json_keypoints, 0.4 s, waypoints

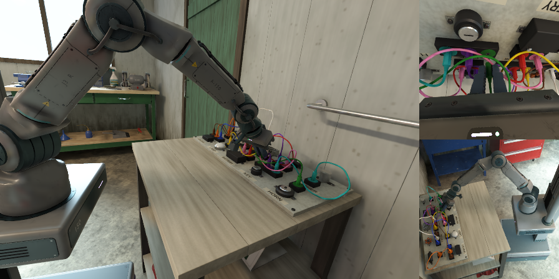R 738 48 70, 57 31 -76, -48 88 0, 11. Base. Camera 386 -521 318, 24 92 -31, 97 -23 7
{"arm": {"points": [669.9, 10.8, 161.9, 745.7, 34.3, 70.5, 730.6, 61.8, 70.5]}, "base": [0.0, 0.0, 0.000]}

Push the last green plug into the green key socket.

{"arm": {"points": [670.0, 10.9, 200.4, 743.0, 39.4, 109.0, 733.4, 57.0, 109.0]}, "base": [0.1, 0.0, 0.000]}
